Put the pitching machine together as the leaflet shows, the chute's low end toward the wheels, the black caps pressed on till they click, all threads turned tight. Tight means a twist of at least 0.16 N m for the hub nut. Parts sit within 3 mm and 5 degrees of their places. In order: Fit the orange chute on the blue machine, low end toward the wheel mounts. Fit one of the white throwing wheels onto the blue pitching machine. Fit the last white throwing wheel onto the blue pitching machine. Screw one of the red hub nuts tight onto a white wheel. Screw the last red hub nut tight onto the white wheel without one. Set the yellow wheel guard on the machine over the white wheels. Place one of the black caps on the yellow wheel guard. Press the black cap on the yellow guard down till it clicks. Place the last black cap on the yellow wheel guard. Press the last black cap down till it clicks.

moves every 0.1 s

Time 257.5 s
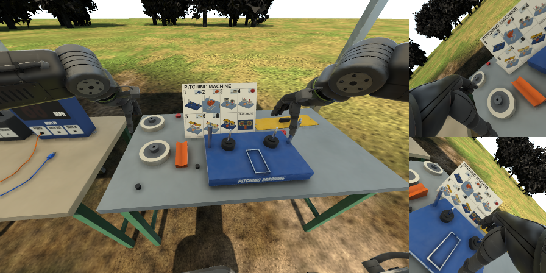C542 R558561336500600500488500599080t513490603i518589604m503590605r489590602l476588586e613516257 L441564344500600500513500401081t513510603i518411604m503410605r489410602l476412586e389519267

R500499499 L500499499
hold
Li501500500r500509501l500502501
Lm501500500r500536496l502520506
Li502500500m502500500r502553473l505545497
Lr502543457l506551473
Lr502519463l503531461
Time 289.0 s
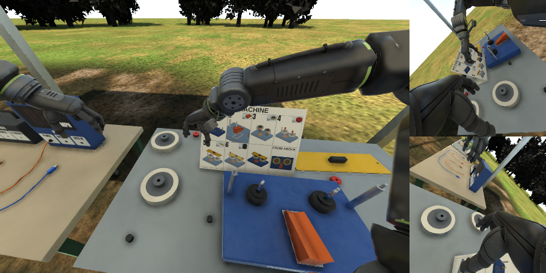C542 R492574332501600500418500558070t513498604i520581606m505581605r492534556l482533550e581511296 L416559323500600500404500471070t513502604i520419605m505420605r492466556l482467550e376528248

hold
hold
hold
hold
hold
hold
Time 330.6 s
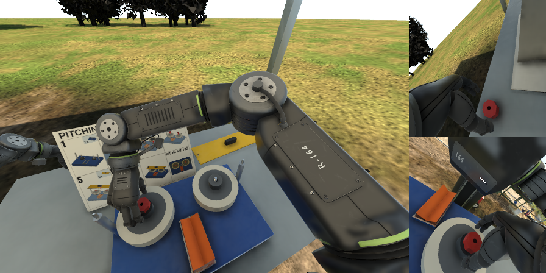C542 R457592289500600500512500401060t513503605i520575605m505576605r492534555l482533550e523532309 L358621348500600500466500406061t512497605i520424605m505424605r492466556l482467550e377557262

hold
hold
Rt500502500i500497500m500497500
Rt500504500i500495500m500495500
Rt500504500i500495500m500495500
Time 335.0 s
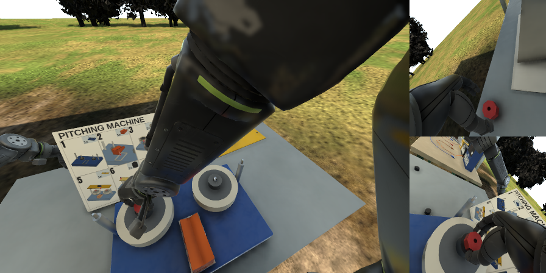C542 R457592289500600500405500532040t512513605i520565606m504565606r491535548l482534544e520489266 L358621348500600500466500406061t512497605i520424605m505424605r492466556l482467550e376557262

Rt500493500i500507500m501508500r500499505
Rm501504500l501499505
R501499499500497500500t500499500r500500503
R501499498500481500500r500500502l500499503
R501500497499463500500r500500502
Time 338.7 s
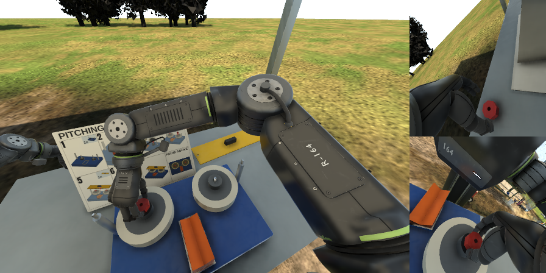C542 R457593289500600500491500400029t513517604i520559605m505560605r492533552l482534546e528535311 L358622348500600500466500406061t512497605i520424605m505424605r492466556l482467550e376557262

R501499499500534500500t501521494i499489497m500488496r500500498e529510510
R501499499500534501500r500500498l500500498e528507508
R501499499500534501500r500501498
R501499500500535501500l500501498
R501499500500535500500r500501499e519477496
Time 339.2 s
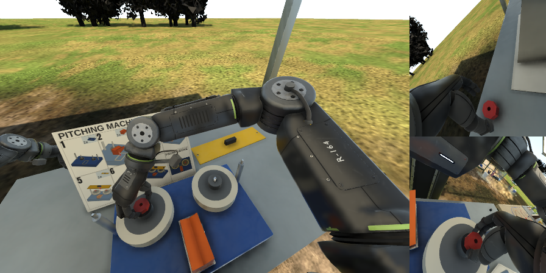C542 R456593288500600500442500418029t512517604i521559605m506560605r492534549l482534544e540535314 L358621348500600500466500406061t512497605i520424605m505424605r492466556l482467550e376557262

R501499500500534500500t503521494r500501499
R501499500500534500500t503524493i498488497m499486495e510463487
R501499500500534500500t503527491i497487496m499485494
R501499499500534500500t502521494i498490497m499488496r500501499l500501500
R501499499500534500500t502524493i498488497m499487496e485441463
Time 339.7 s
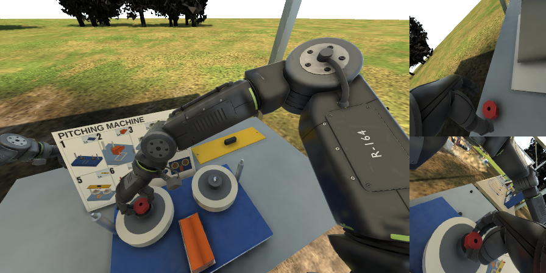C542 R456592289500600500409500458029t513517604i520559605m505559605r492535548l482535543e544518308 L358621348500600500466500406061t512497605i520424605m505424605r492466556l482467550e376557262

R501499499500535500500t502527492i498487497m500486495
R501499499500535500500t502522494i498490498m500489496
R501499499500535500500
R501498500500534500500t504523493i498490497m500488495
R501498501501534500500t506526492i498488497m500486495
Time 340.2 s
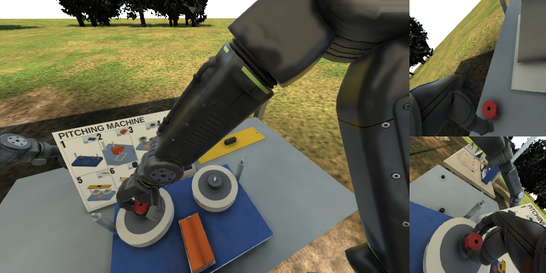C542 R456593288501600499400501509029t509517604i520558605m505560606r492536547l482536543e528493281 L358622348500600500466500406061t512497605i520424605m505424605r492466556l482467550e376557262

R502499501501527501500t508529490i498487496m499484494
R502499501501516501500t509530490i498486496m499483494
hold
Rt510530490
hold
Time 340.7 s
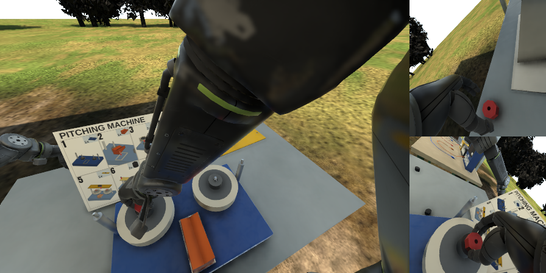C542 R457593289499600500405499532028t509518604i522558605m507560606r492536547l482536543e519489265 L358621348500600500466500406061t512497605i520424605m505424605r492466556l482467550e377557262

R501500500500500500500t511530489m497482493
hold
hold
hold
hold
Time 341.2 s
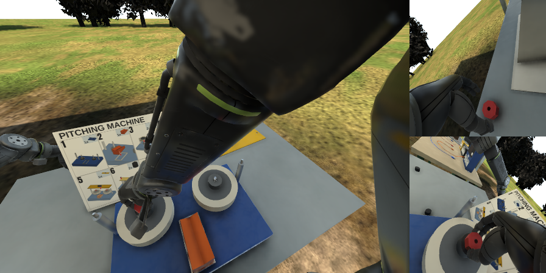C542 R456593289499600500405499532028t511518604i522558605m504559606r492536547l482536543e519489265 L358621348500600500466500406061t512497605i520424605m505424605r492466556l482467550e376557262

Rt510528491i497489497m500485496
Rt507514498i497498501m500492498r500498503l501499500
Rt505500501i499513502m500505500r500495521l503494509
Rt501479501i498525500m499516501r498515548l502498532
R501500499t500473499i499523499m499528499r496548551l497524546
Rt499477497i497515498m499524499r497558531l490554533
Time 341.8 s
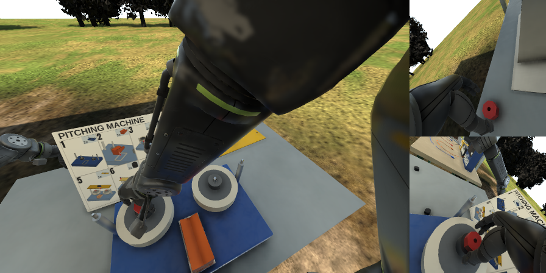C542 R456593289499600500405500532064t513501606i520580607m504575607r490548595l483533576e519489265 L358622348500600500466500406061t512497605i520424605m505424605r492466556l482467550e376557262

Ri498509497r500541507l493549513
Rt500495499l498528498
Ri500503499r501506499l501511496
Rl500507497
hold
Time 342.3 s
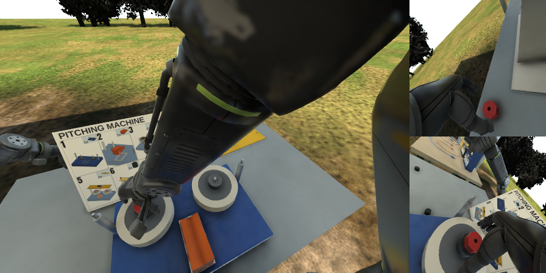C542 R456593289500600500405500532080t513489603i518588605m504589606r490590602l477585587e519489265 L358621348500600500466500406061t512497605i520424605m505424605r492466556l482467550e376557262

R501496499
R501491499l500502499
R501481499
R502469499
R502459499
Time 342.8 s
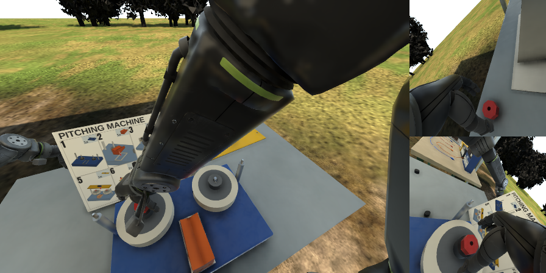C542 R457587289500600500405500532080t513489603i518589604m504589606r490590602l476588586e524487265 L358622348500600500466500406061t512497605i520424605m505424605r492466556l482467550e376557262

R502454499e542492512
R501454499e542496517
R501457500e538501522
R501465500e531504521
R501475500e521505517
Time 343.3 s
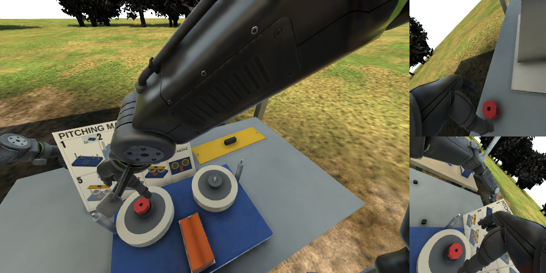C542 R456569289500600500405500532080t513489603i518589604m504589606r490590602l476588586e541485271 L358622348500600500466500406061t512497605i520424605m505424605r492466556l482467550e376557262

R501485499e512505512
Re505503507
R501497499
R501499499
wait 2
R502499500
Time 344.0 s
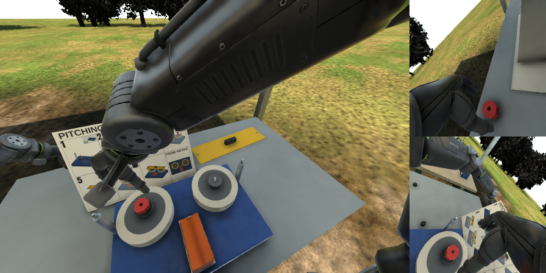C542 R456565289500600500405500532080t513489603i518589604m504589606r490590602l476588586e545486274 L358621348500600500466500406061t512497605i520424605m505424605r492466556l482467550e376557262

R506494506501499500500
R515486516502498500500e521506513
R527478530503496500500e538511520
R542474542503494500500e554519526
R558475552503493499500e566529529
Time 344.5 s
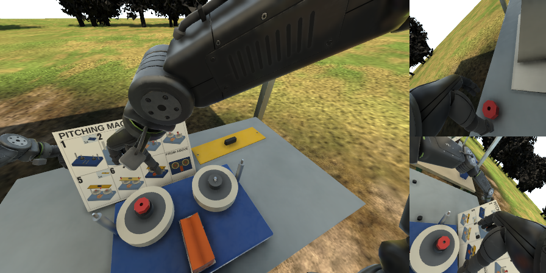C542 R464558298499600503404499528080t513489603i518589604m504589606r490590602l476588586e557489280 L358622348500600500466500406061t512497605i520424605m505424605r492466556l482467550e376557262

R572481556502491498500e574538527
R583491556501490498500e576547522
R588501549499489498500e573552514
R587510540497489498500e565552506
R577515529497490499500e553547499
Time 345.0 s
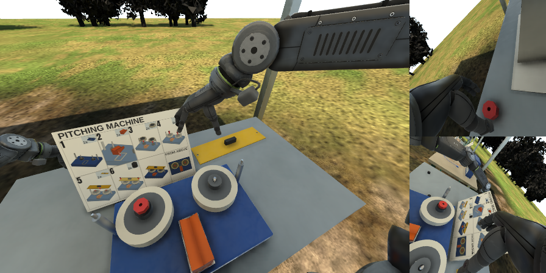C542 R498555320500600503401500514080t513489603i518589604m504589606r490590602l476588586e589509287 L358621348500600500466500406061t512497605i520424605m505424605r492466556l482467550e376557262

R561515518497491500500e540538496
R541511509498494500500
R521506503
R508502501
hold
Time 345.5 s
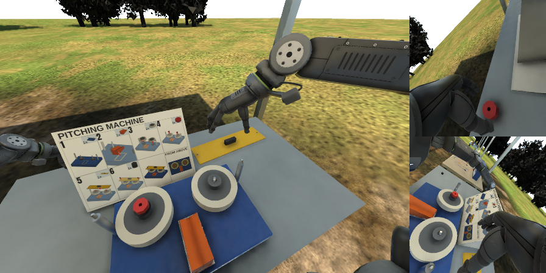C542 R515560325499600500400499505080t513489603i518589604m504589606r490590602l476588586e600520285 L357621348500600500466500406061t512497605i520424605m505424605r492466556l482467550e376557262

hold
hold
R502500503500502500500t499507502i500498501m500498500r500498500l500498501 L501505499t500498500i500502500m500502500
R504502509500505500500t499512501i500492501m500493500r500492500l500494503 L500512500500499500500t500495500i500505500m500505500
R507511521500510500500t500515501i500488501m500489500r500488500l500492504 L500518500
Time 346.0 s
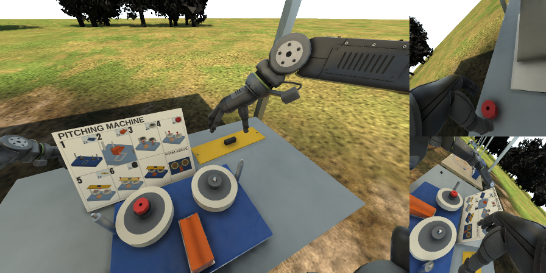C542 R516560326500600500400500508078t512495605i518585605m504587606r490587603l476585587e600520286 L357623348500600500466500406057t513496605i520426605m505426605r492466556l482467550e376558262

R510522531500515500500t500511500i500488500m500489500r500489500 L501521500t500495500i500505500m500505500
R513533540501519500500t500510500i500490500m500489500r500489500l501494503 L501518499t500496500i500505500m500505500
R515538543501521500500t500504500i500496500m500489500r500490500l501491502 L501513499t500496500i500505500m500505500
R515541544501522500500t500504500i500496500m500495500r500496500l500491502 L501507499t500496500i500505500m500505500
R515541544501522500500t500501500i500500499m500500499r500496500l500495500e495517515 Lt500496500i500505500m500505500
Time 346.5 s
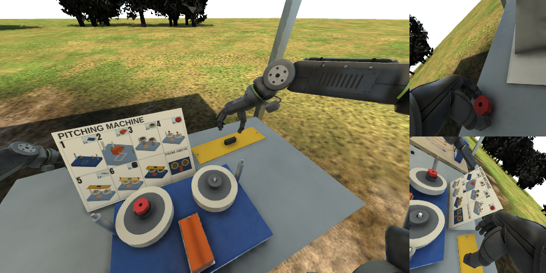C542 R521573343500600499406500534049t513509605i518572606m504570606r490570602l478571593e600524289 L357631348500600500467500406043t513489605i520434605m505434606r492466556l482467550e377562264

R514542545501522500500t500506500i500497500m500500499l499500499e494520517 Lt500496500i500505500m500505500
R515543545501522500500t500500499m500498500l499505498e492523519 Lt500496500i500505500m500505500
R514543545501522500500t500503499i500497500l499502498e490522519 Lt500496500i500505500m500506500
R514543544501522500500t501510499i500493500m500495500e486520520 Lt500496500i500505500m500506500
R514543544501522500500t500499500i500499500m500499500l501497499e485522520 Lt500497499i500501499m500502499
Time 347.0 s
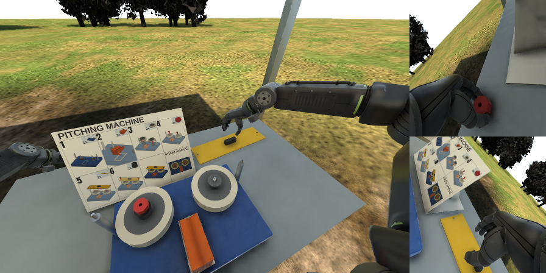C542 R527592363500600499422501563040t513514604i518567605m504568605r490568603l477569592e596533297 L357631348500600500467500406033t513486605i520441606m505441606r492466556l482467550e377562264

R514543544501522500500i500501500l500501499e482522521 L501498499t501489498i500503499m500503498r500500498l500500499
R514544544501522500500e480525521 L501491499t501482496i499506498m500506497l501500498
R514543543501521500500e478528521 L501481499t501481496i499508498m500508497r500500497
R513541539501520500500 L500464498i499510498m500510497l501500498
R511537533502517500500 L501448499r500500498l500500498
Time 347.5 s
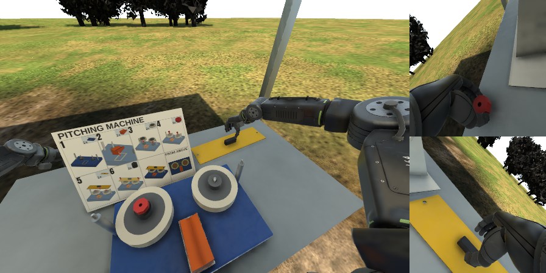C542 R533611382500600498446501584044t513511604i518568605m504568605r490568603l477570591e588543305 L357626348500600500467500406030t513483604i520441605m505441605r492466553l483467548e376559262

R508528523502512499500 L501436499r500500498l500500498
R505520514501507500500 L501431499r500500498l500500498
R503511506501504500500 L501430498
L501430499t502482496r500500498l500499498
L501430499
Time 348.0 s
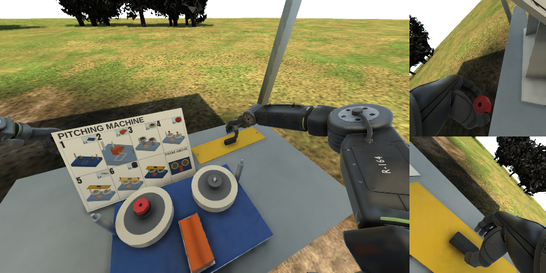C542 R535619389500600499456500590044t513511604i518568605m504568605r490568603l477570591e583548309 L357600348500600500467500406030t512484604i520441605m505441605r492467551l482467545e375548258

R500499499 L501430499e507474506
L502429499r500499498l500499499e510471508
L503430499e513468512
L508431497500501500500
L516434495500502500500
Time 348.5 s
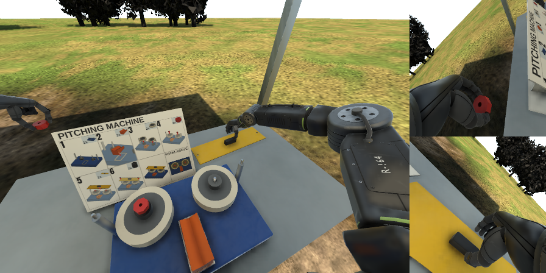C542 R535619389500600500456500590044t513511604i518568605m504568605r490568603l477570591e583548309 L358566348500600500466500406030t513484604i520441605m505441605r492466548l482465543e378536260

L531445491500505500500
L546460488500507500500
L558481485500509500500
L564498483500509500500m500509497r500499499e490501475
L567509482500510500500e490505477
